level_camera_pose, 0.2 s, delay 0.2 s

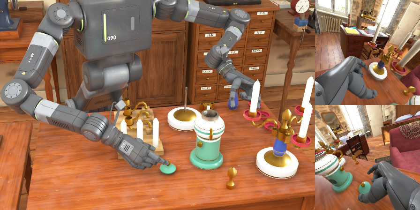R 11 784 1013, 71 58 40, 49 -1 -87, 46, tips 15 5 125, 15 88 126, 6 44 74, -10 40 66, -21 39 59. L 321 706 1210, -6 61 -79, -100 0 7, 49, tips 15 -3 125, 15 -91 126, 6 -44 74, -10 -40 66, -22 -39 60. Camera 856, 1 51 86, 100 -1 0
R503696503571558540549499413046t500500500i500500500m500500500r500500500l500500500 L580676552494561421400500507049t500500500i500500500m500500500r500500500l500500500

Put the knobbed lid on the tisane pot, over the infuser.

R507701504571558540549500413022t500516500i500482500l500501499 Lt500501500
